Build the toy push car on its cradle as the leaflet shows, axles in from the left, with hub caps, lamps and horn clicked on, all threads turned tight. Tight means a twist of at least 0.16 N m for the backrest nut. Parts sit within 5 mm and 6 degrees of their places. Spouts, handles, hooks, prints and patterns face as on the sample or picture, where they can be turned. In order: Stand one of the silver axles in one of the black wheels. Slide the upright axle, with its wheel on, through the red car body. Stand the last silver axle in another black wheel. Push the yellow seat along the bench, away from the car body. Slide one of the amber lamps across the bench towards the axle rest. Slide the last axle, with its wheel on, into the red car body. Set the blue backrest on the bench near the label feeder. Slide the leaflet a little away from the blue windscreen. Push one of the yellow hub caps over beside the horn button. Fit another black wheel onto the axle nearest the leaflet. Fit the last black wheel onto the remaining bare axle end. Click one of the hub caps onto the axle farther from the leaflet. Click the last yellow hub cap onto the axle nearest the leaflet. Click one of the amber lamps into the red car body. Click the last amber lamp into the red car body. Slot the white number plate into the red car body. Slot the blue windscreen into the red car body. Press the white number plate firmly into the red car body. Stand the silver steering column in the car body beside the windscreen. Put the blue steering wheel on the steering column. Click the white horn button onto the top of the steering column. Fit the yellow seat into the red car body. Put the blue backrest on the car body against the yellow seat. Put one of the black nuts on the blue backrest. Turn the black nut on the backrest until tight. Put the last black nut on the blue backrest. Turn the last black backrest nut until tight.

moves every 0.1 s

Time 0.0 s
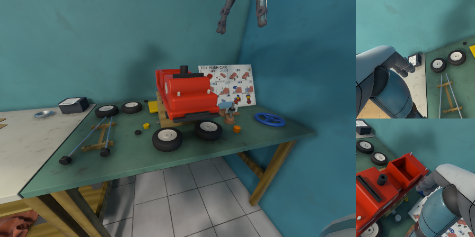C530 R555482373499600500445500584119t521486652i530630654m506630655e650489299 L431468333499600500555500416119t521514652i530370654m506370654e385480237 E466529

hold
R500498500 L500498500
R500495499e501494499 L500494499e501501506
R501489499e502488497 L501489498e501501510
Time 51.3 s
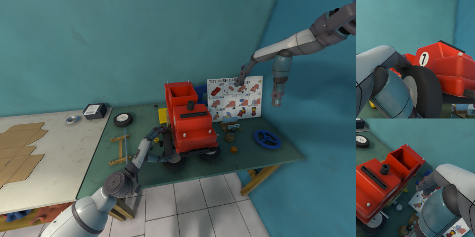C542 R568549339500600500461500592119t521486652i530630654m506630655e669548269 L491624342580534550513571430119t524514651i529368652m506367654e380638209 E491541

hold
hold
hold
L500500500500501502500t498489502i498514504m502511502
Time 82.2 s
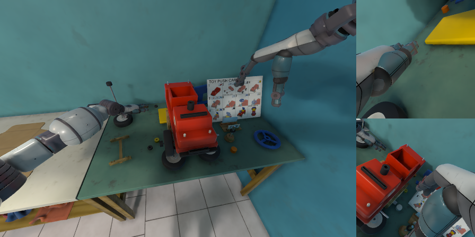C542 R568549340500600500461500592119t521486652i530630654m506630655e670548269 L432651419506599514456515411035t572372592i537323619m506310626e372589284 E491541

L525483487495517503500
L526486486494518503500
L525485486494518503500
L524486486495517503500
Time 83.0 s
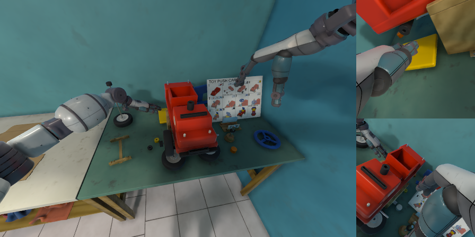C542 R568550340500600500461500592119t521486652i530630654m506630655e669548269 L449640408500600501423501437035t572372592i537323619m506310626e377583292 E491541

hold
hold
hold
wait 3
L500501500
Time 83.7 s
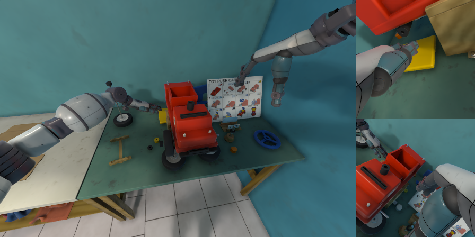C542 R568550340500600500461500592119t521486652i530630654m506630655e669548269 L449639408500600500422500437035t572372592i537323619m506310626e377583292 E491541

hold
hold
hold
L510504501e504499504
L520509502e509501508
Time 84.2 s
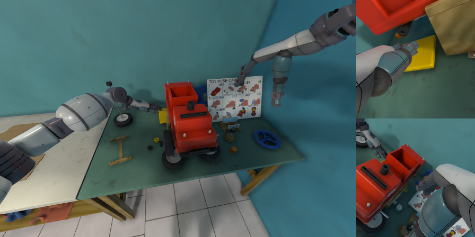C542 R568550340500600500461500592119t521486652i530630654m506630655e670548269 L451640408500600500422500437035t572372592i537323619m506310626e378583293 E491541

L528513502500501501500
L528515502
L522516501
L513516501
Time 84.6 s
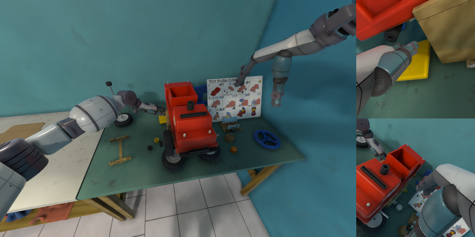C542 R568550340500600500461500592119t521486652i530630654m506630655e669548269 L461646408499600500422499438035t572372592i537323619m506310626e383585296 E491541

L506514500
L501511500
L499509500
L500507500
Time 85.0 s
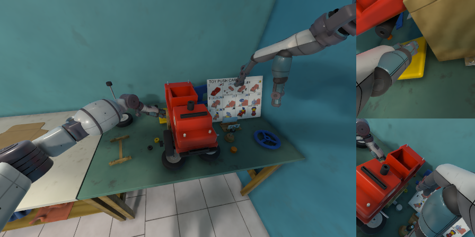C542 R568549340500600500461500592119t521486652i530630654m506630655e670548269 L463651408499600500422500438035t572372592i537323619m506310626e385588296 E491541

L500506500
L500506500
L500506500m500500499
L500505500
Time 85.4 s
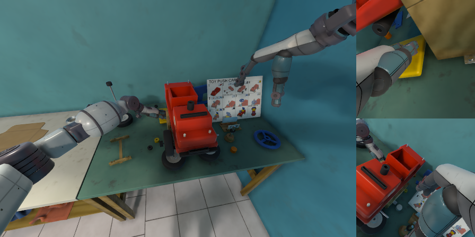C542 R568549340500600500461500592119t521486652i530630654m506630655e670548269 L463653409500600501422501438036t572372592i537323619m506308624e385589296 E491541

L500504500m501502502
hold
hold
L500504500m500503504
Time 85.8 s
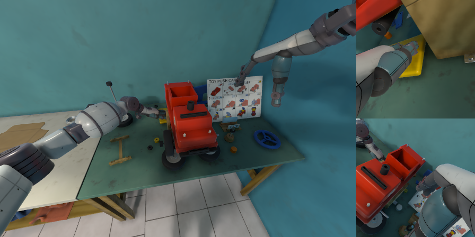C542 R568550340500600500461500592119t521486652i530630654m506630655e670548269 L463654409501600502422501438036t572372592i537323619m506308623e385590296 E491541

L499506499498499501500m500504505
L496507498498497501500
L494506496498495502500m500506507
L492506496498494502500m499507508
